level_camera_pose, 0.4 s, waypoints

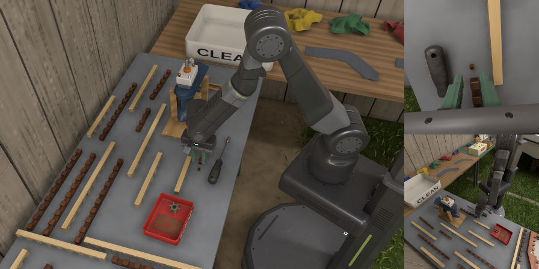R -8 1049 829, 1 100 0, -95 1 31, 25. Base. Camera 1115, 0 74 67, 100 0 0
R498762457501600500405501531025 B500500500

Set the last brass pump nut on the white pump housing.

R498775458500600500404500527025
